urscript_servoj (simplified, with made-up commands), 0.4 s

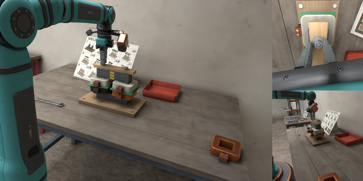R joints -14 -5 100 0 84 82, 594 130 225, 0 1 -100, 93 37 0, 24. Camera -224 -523 520, 81 44 -39, 51 -86 8
servoj([-0.2363, -0.0837, 1.7462, 0.0051, 1.4727, 1.4229])
rq_move(200)

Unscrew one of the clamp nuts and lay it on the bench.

servoj([-0.2387, -0.0839, 1.7464, -0.0015, 1.4718, 2.2570])
